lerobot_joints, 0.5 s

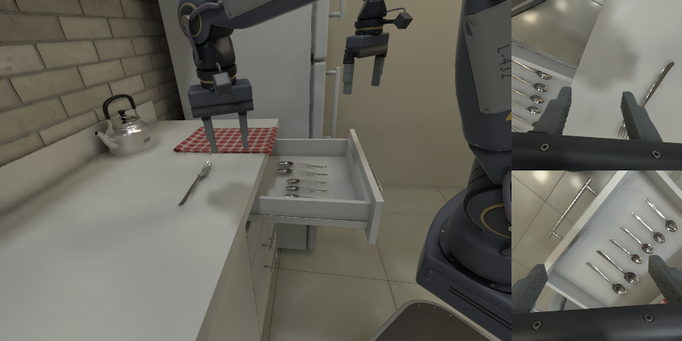R joints -34 35 9 71 -20 88 44, 446 23 332, 0 0 -100, 0 100 0, 110. L joints 16 15 -9 78 -11 76 -49, 453 437 283, 8 -6 -99, 45 89 -2, 53. Torso joints 478. Camera 21 639 477, 75 -45 -48, -55 -83 -8
{"right_j1.pos": -33.6, "right_j2.pos": 34.8, "right_j3.pos": 8.7, "right_j4.pos": 71.0, "right_j5.pos": -19.9, "right_j6.pos": 88.4, "right_j7.pos": 44.3, "right_grip.pos": 100, "left_j1.pos": 15.5, "left_j2.pos": 15.5, "left_j3.pos": -8.8, "left_j4.pos": 77.6, "left_j5.pos": -10.8, "left_j6.pos": 76.0, "left_j7.pos": -49.5, "left_grip.pos": 48, "t1.pos": 477.6}

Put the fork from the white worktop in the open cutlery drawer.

{"right_j1.pos": -33.7, "right_j2.pos": 34.7, "right_j3.pos": 8.7, "right_j4.pos": 71.0, "right_j5.pos": -19.9, "right_j6.pos": 88.5, "right_j7.pos": 44.3, "right_grip.pos": 100, "left_j1.pos": 22.9, "left_j2.pos": 33.5, "left_j3.pos": -6.3, "left_j4.pos": 60.3, "left_j5.pos": -5.9, "left_j6.pos": 73.3, "left_j7.pos": -65.5, "left_grip.pos": 48, "t1.pos": 477.5}
